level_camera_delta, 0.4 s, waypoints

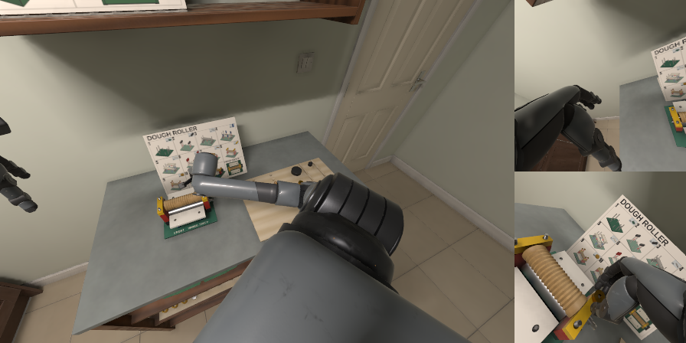R -243 579 462, -1 100 1, -61 -1 79, 23, tips 15 27 123, 25 67 124, 6 67 124, -14 43 56. L -476 280 209, 0 100 0, 80 0 -61, 96, tips 17 13 122, 29 -106 123, 6 -107 125, -18 -107 121. Base. Head -53 47. Camera 711, 0 73 68, 100 0 0

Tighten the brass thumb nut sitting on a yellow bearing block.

R502501500500401499505t501497501i500502500m500503500r500497508 L500500500500500500500 B500500500
